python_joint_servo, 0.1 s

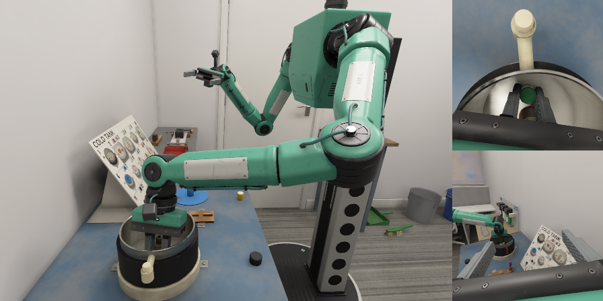R joints 17 15 -10 126 -110 62 -40, 534 -56 432, 44 89 -8, 88 -42 21, 110. L joints 33 51 -47 79 -138 81 100, 589 511 56, 6 28 -96, 98 -20 0, 23. Torso joints 814. Base. Camera 466 941 471, -5 -95 -32, -100 4 4
right.servo_j([0.291, 0.256, -0.182, 2.207, -1.928, 1.084, -0.697])
right.gripper.move(0.110)
left.servo_j([0.578, 0.884, -0.817, 1.381, -2.401, 1.411, 1.738])
left.gripper.move(0.023)
torso.move(0.814)
base.move(0.000, 0.000, 0.000)

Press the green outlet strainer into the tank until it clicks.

right.servo_j([0.297, 0.253, -0.185, 2.197, -1.931, 1.084, -0.697])
left.servo_j([0.573, 0.858, -0.827, 1.331, -2.409, 1.378, 1.725])
left.gripper.move(0.000)
